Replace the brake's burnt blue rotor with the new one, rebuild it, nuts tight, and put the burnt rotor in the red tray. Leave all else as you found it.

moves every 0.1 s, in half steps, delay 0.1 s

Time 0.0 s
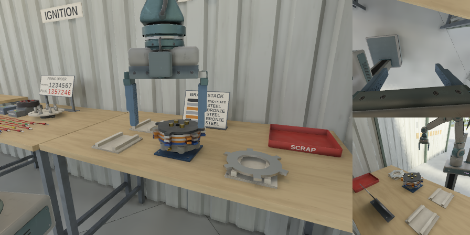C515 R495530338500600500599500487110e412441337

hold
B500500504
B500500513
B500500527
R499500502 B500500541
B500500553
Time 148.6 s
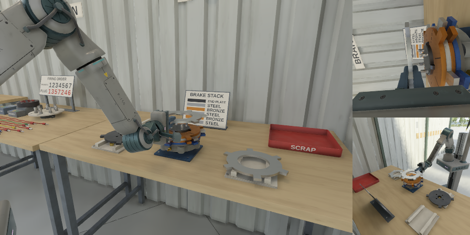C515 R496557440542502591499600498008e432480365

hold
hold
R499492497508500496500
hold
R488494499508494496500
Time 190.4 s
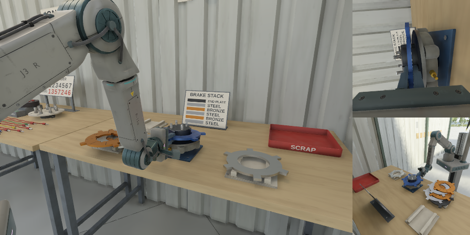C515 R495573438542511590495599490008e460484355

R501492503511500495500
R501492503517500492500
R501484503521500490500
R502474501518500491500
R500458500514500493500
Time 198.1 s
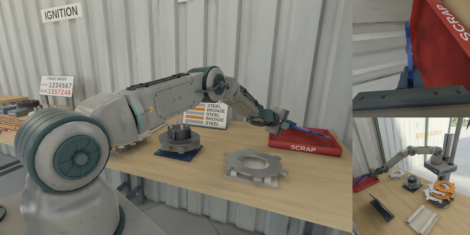C515 R630576467588535531467594488008e520519394

R502502504501500496500
hold
R502492501
hold
hold
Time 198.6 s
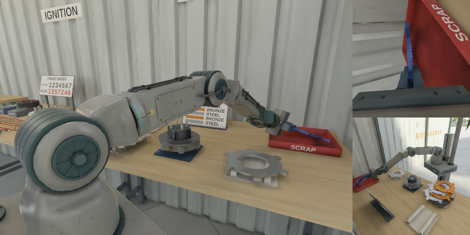C515 R630578468587537531465593487008e520520394

R502498504499500504517
R501502503497500508540
R497512501496500509530
R496514499497500512521
R486514493494500520500
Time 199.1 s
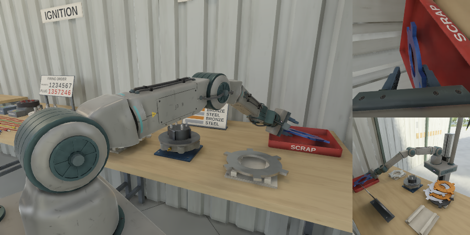C515 R630579468585544530459590485066e523522391

R475520490490500529504
R468516490490498529500
R468514490493498524500
R472506491497500515500
R475500490
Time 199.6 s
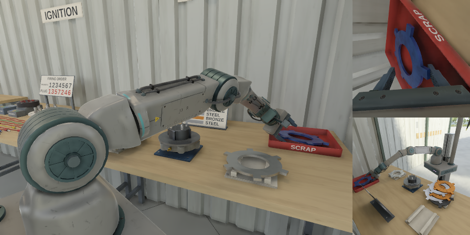C515 R624584466573563526441578479075e526519387

R468482490
R458462487
R449432483
R444418479499500502500e465390481
R450406481e463400475
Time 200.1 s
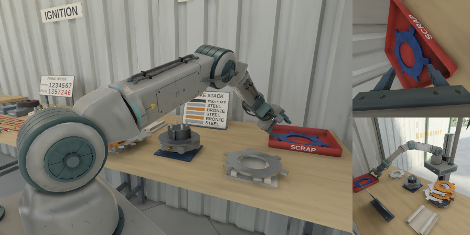C515 R614574462573563526440577479075e520496384

R461410486499500502500e470422473
R478444493
hold
hold
hold
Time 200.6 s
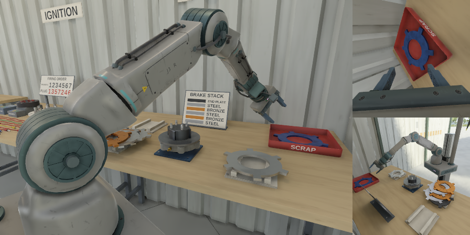C515 R607559460572564526440577479075e516485380

hold
hold
hold
R500502500
hold
hold
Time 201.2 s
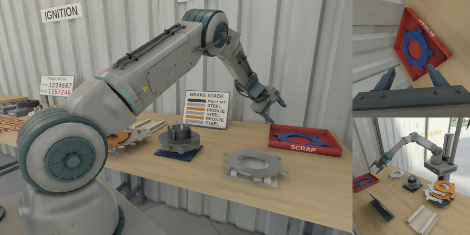C515 R607559460572564526440577479075e516486380

hold
B499500500
B493500498
B482500494
B469500490
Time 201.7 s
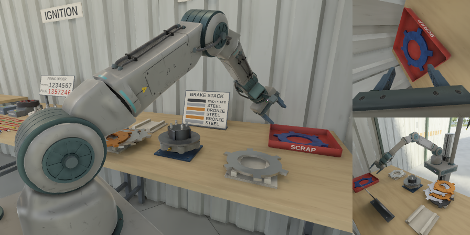C515 R606560457572564525439577479075e514486378

B457501485
B447501482
B441501481
B437501482
B437501481
